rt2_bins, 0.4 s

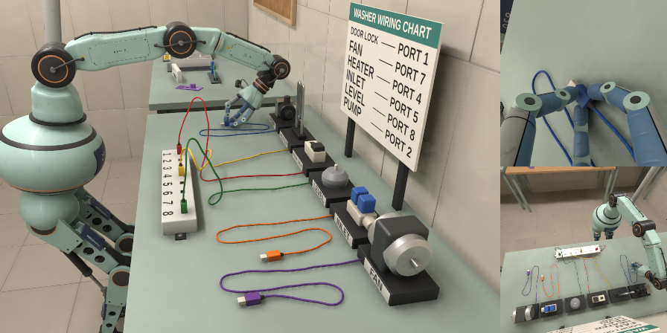R 501 48 15, -68 -3 -74, 74 2 -68, 16, tips 0 -16 146, 16 5 146, -15 5 146. Base. Camera 313 -1347 536, 16 88 -45, 98 -18 0

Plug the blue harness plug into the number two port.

0 128 128 133 128 128 128 255 128 130 127 125 127 126 131 126 126 128 128 128
